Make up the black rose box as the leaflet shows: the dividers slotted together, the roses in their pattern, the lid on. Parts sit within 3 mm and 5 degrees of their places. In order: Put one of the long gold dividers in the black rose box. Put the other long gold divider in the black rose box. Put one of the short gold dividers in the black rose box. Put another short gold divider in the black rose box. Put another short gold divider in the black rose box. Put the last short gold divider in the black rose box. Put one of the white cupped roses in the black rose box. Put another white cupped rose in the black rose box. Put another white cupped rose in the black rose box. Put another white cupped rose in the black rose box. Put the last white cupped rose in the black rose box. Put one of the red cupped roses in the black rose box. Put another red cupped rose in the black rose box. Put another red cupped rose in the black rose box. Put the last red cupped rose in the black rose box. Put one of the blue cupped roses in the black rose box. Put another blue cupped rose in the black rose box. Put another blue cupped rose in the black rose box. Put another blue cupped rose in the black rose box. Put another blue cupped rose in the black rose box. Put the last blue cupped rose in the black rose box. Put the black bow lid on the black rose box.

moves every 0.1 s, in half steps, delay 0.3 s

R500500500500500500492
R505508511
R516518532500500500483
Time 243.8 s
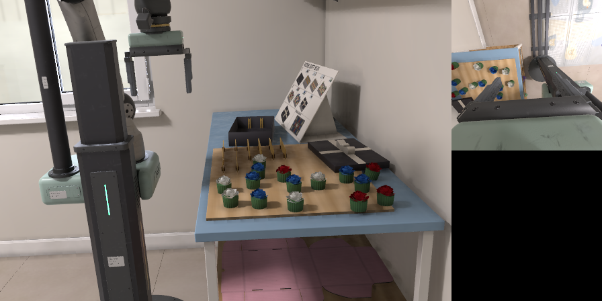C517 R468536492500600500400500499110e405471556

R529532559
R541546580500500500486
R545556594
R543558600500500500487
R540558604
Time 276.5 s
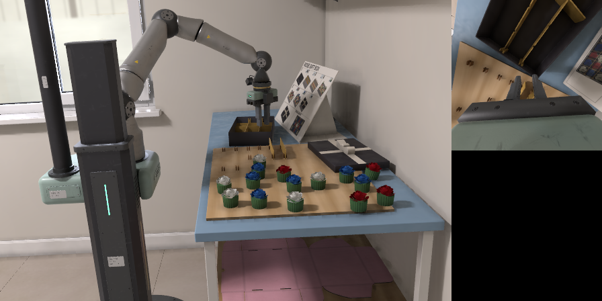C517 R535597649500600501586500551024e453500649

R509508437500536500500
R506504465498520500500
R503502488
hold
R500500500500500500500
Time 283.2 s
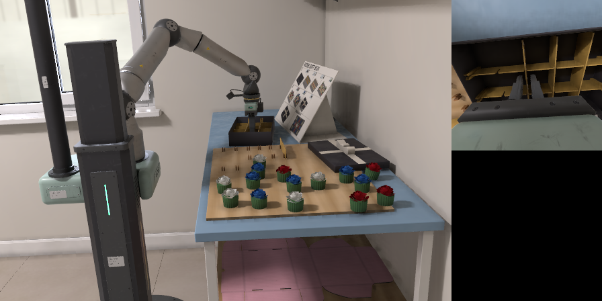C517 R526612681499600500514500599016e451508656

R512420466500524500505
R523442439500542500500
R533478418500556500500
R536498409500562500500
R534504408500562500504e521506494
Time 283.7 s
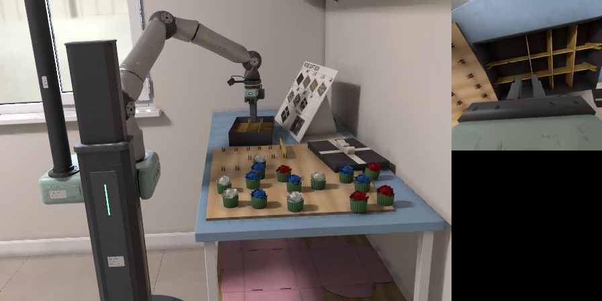C517 R528596676500600501527499596021e449502652

R536508407500562500500
R536510409500562500500
R536510407500564500500
R536512409500562500500
R536514411500562500500
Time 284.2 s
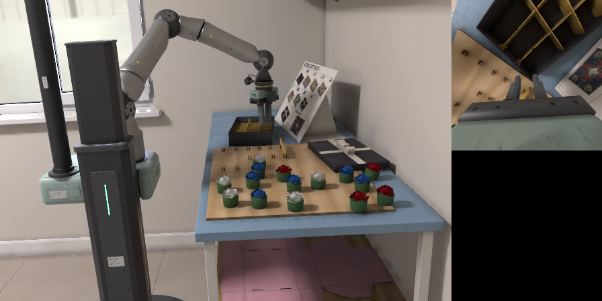C517 R538596651500600501576499565025e454501649

R533514414500560500500
R526512429498548500500
R521508449498534500500
R511504473500520498500
R505502489
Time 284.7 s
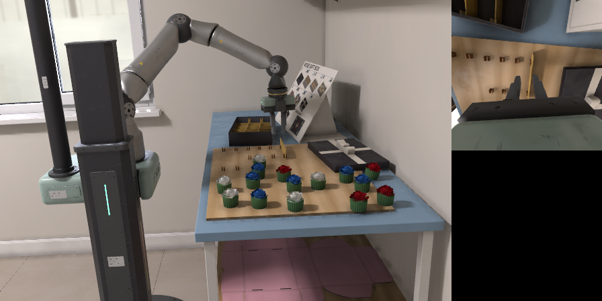C517 R547600627500600501599500512025e465505645

R500500498500500500500
Re501506506
hold
hold
R500522500
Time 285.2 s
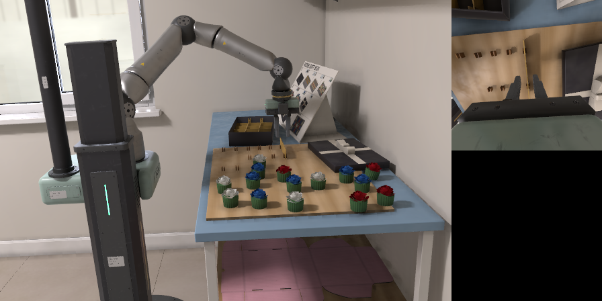C517 R549600622500600501600500500025e468507644

R500542500
R500548500500498502500
R500542500
R500526500
hold
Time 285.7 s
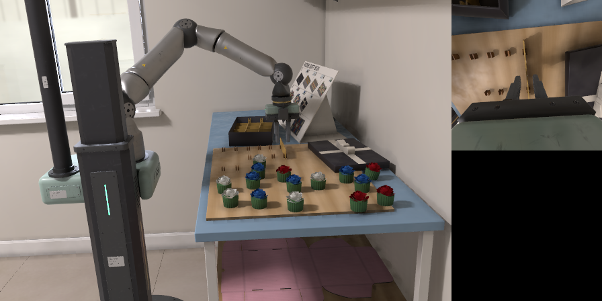C517 R549606622500600500600500501025e470509645

hold
R500500500500500500475
hold
hold
hold
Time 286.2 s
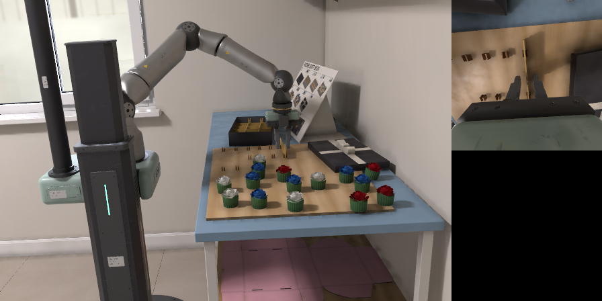C517 R549611622500600501600500501024e472512645

hold
hold
R498478500
R498452502
R496420504502496500500
R493406513500488500500
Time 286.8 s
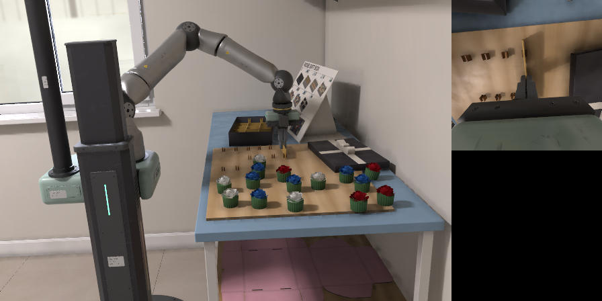C517 R549611622500600500600500501001e472512645

R480428536500468500500e460464500
R467464562498446502500
R460492575498436500500
R460504575500434500500
R460510575500434500500
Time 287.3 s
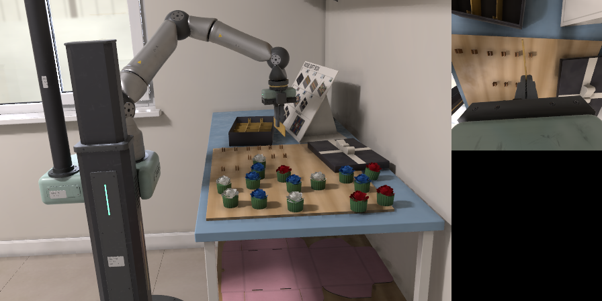C517 R546591628500600501598500519001e464502643

R460512575500434500500
R458512575500434500500
R462514575500436500500
R462516575500436500500
R462516573500438498500
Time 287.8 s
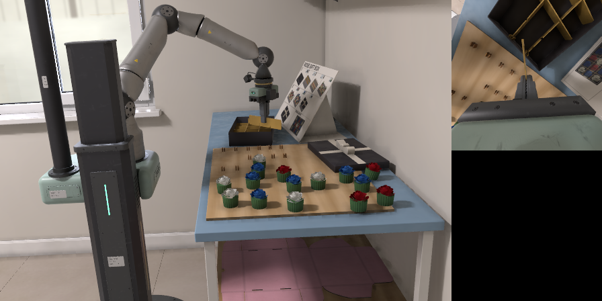C517 R535593648500600500568500573001e453497645

R468512558500450498500e479502510
R476508541500464500500
R489506523500480502500
R495502509502492500500
hold
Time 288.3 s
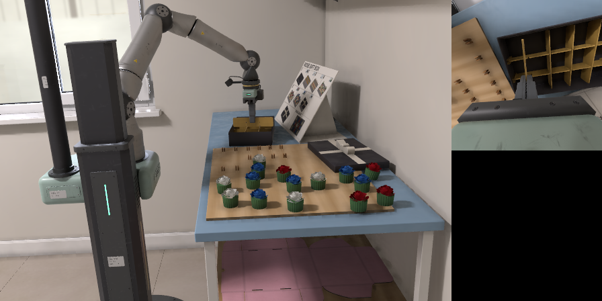C517 R525597666501600499520500598001e447496647

hold
hold
R500512500
R500524500
R500530500
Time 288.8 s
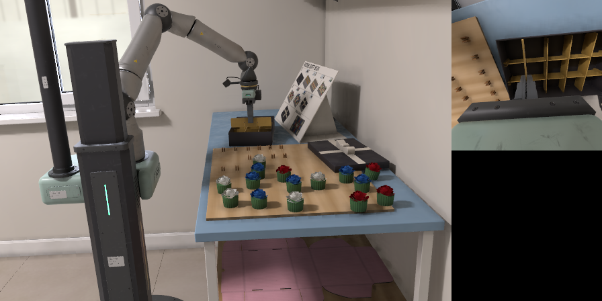C517 R524597668501600500514500599001e446496648

R500530500
R500534500
R500538498
R500538498
R500534500
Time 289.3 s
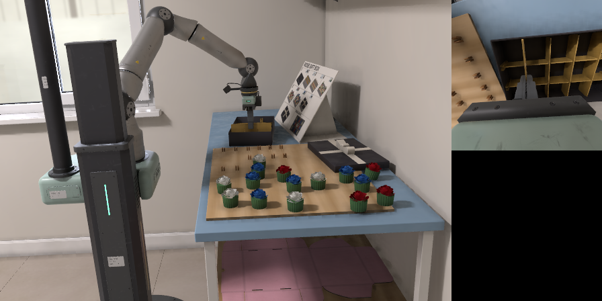C517 R524604668501600500514500599001e448498649

R500522500
R500506500500500500500
hold
hold
R500502500500500500515
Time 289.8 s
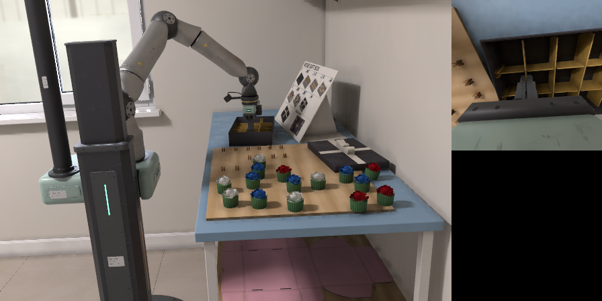C517 R524612668500600500514500599001e451502651

hold
hold
hold
hold
hold
R500474500
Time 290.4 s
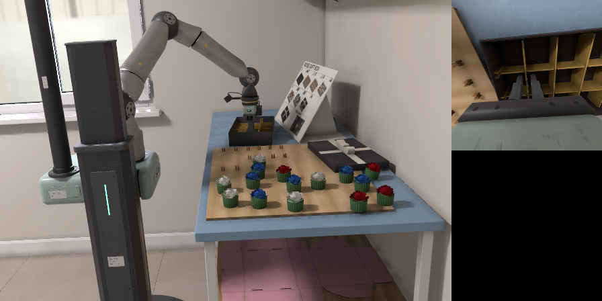C517 R524612668500600500514500599016e451502651

R502446498500500500504
R506424479500496500500
R513418452498492500508
R523444419500488500500e504462459
R530478392500484500507
R535498379500480500500
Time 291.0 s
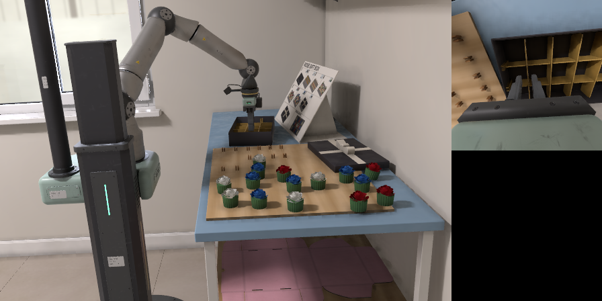C517 R524602667500600500513500599020e449497648

R535498377500480500506
R535500377498480500500
R535502377498480500505
R535502379500482500500
R535502377500482500505
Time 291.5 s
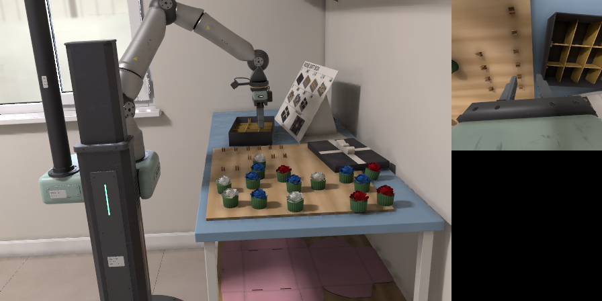C517 R532594638501600501497499600041e455489635

R533504378498480500500e545508455
R533506380498480500503e545512455
R535504379500480500500e549512448
R537504377500482500500
R535506377500482500500
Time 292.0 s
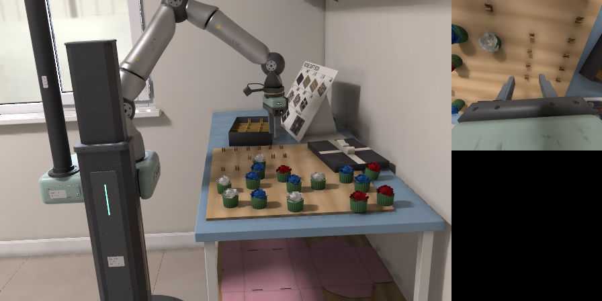C517 R542595604500600500478500598051e467488621

R533508380500480500504
R535508377500480498500
R535508379500482498500
R533508382500482500500
R532508386498482500500
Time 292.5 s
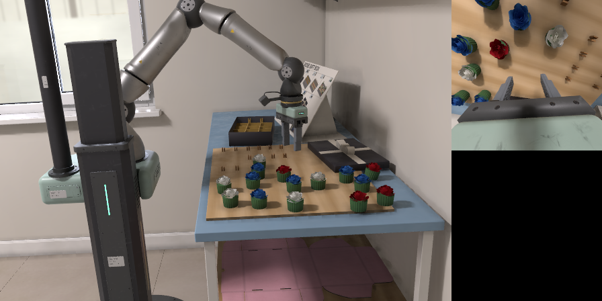C517 R551597571500600500461500592058e481493604

R526508407498484500500
R519506432500488498500e524530459
R512504462
R505500487
R502498498
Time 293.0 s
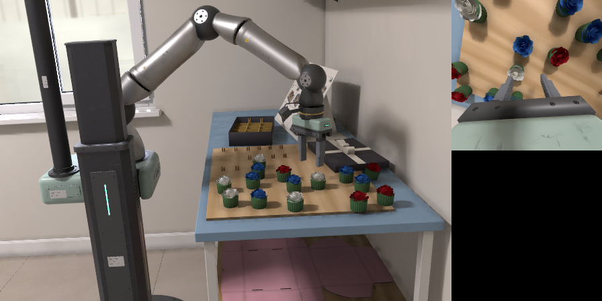C517 R560599540499600500445500584058e492502586

hold
hold
hold
R500514500
R500530500
R500534500
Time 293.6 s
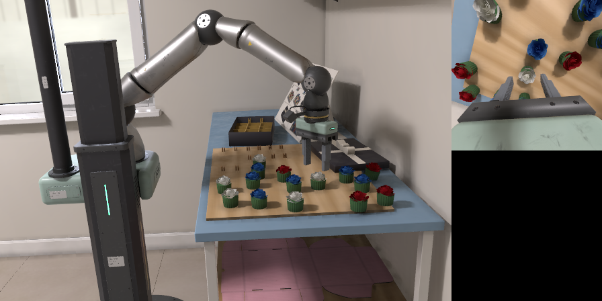C517 R562599535500600500443500582058e494504583

R500528500
R500516500
R500506500
hold
R500500502500500500483
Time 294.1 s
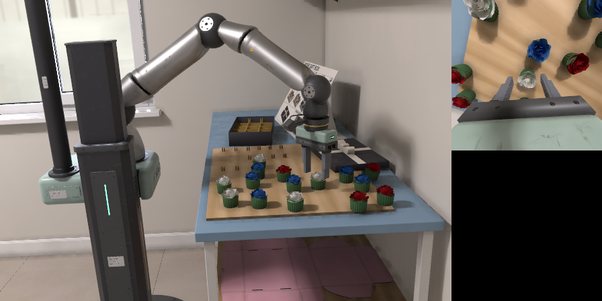C517 R561606535500600500443500582058e495507582

hold
hold
hold
hold
hold
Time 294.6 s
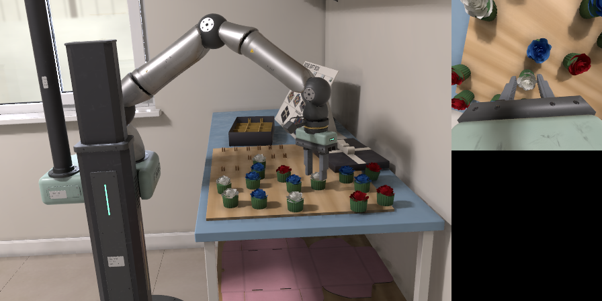C517 R561606535500600500443500582043e496507582

R500476498
R500448502
R498422520
R497414543
R490440578
R488476608500498502500
R486494624
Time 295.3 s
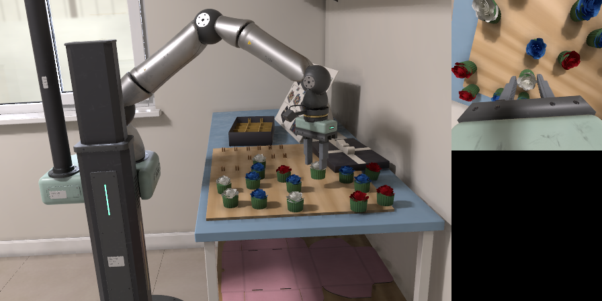C517 R561596537501600500443500582043e492502584

R486498624e467478568
R486498624
R486500624
R485500622
R488502624500498500500
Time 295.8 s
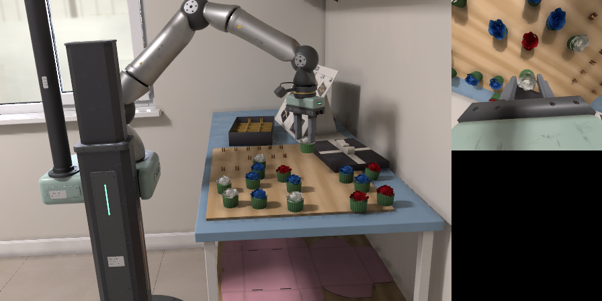C517 R558588565500600500443500582043e482493599

R488500624
R485500622
R486502624
R486504626e478510555
R486502624502498500500e480514555
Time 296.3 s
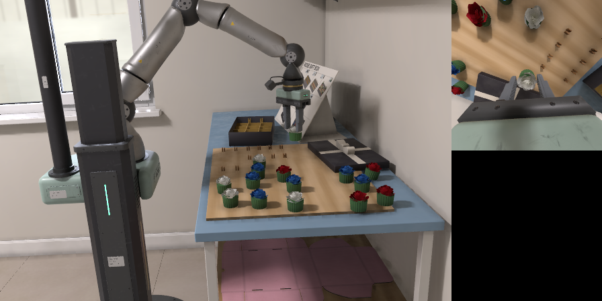C517 R554588599500600500442500581043e474490614

R486502624
R485504622
R486504624500498500500
R486506624
R488506624
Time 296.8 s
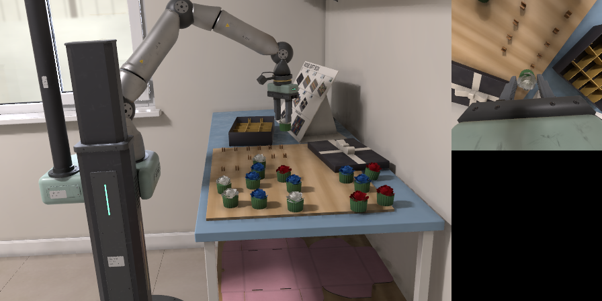C517 R550588633500600500441500581043e468493628

R488506624
R486506624
R486506624
R485506622500498500500
R487508622
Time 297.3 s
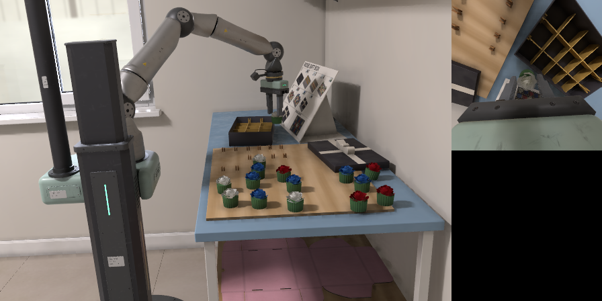C517 R547590668500600500441500581043e466501641

R487508616502498500500
R488506596
R492504569
R496504537
R499502512
